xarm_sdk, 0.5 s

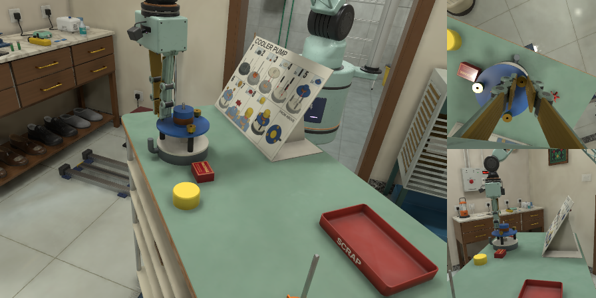R 783 -352 135, 0 0 -100, -52 -85 0, 22. Camera 1507 66 499, -82 -26 -50, -35 93 8
arm.set_servo_cartesian([783.3, -352.0, 135.0, 180.0, -0.1, -31.4])
arm.set_gripper_position(106)

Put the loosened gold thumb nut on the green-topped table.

arm.set_servo_cartesian([782.8, -353.1, 167.8, 180.0, -0.1, -32.2])
arm.set_gripper_position(1)
